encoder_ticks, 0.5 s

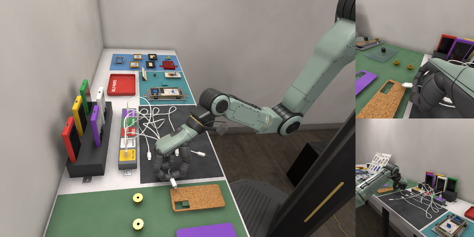R joints -57 9 109 14 -73 20, 314 528 19, -29 33 -90, 68 73 5, 0, tips 23 48 127, 27 61 130, 8 54 77, -14 51 68. Torso joints 623. Base. Camera 107 832 532, 44 -66 -61, -79 -61 9
1401,2145,3284,2208,1221,2272,0,23,48,127,27,61,130,8,54,77,-14,51,68,623,0,0,2048

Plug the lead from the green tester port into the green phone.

1417,2149,3298,2219,1199,2263,0,24,56,123,27,52,125,8,54,76,-14,51,68,623,0,0,2048
